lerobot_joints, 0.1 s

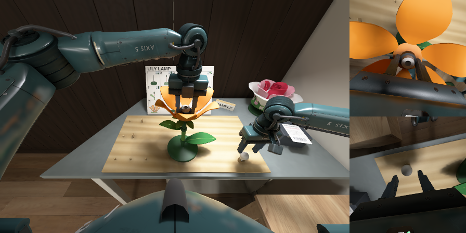R joints 99 69 -110 121 -93 78 -130, 374 -295 97, 0 0 -100, -3 100 0, 52. L joints 106 7 -91 83 -74 93 71, 436 -38 254, 0 0 -100, -9 -100 0, 41. Torso joints 428. Base. Head 0 42. Camera 113 0 513, 74 0 -67, 0 -100 0
{"right_j1.pos": 99.2, "right_j2.pos": 69.4, "right_j3.pos": -110.3, "right_j4.pos": 121.2, "right_j5.pos": -93.4, "right_j6.pos": 78.5, "right_j7.pos": -130.1, "right_grip.pos": 47, "left_j1.pos": 106.4, "left_j2.pos": 7.2, "left_j3.pos": -90.9, "left_j4.pos": 83.3, "left_j5.pos": -73.8, "left_j6.pos": 93.3, "left_j7.pos": 71.5, "left_grip.pos": 38, "t1.pos": 428.0, "forward.pos": 0.0, "left.pos": 0.0, "turn_left.pos": 0.0, "pan.pos": 0.1, "tilt.pos": 42.0}

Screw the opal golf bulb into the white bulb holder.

{"right_j1.pos": 99.2, "right_j2.pos": 69.4, "right_j3.pos": -110.3, "right_j4.pos": 121.2, "right_j5.pos": -93.4, "right_j6.pos": 78.5, "right_j7.pos": -130.1, "right_grip.pos": 47, "left_j1.pos": 105.2, "left_j2.pos": 7.6, "left_j3.pos": -89.2, "left_j4.pos": 84.1, "left_j5.pos": -75.5, "left_j6.pos": 93.9, "left_j7.pos": 52.6, "left_grip.pos": 30, "t1.pos": 428.0, "forward.pos": -0.1, "left.pos": 0.2, "turn_left.pos": 0.0, "pan.pos": 0.1, "tilt.pos": 41.9}
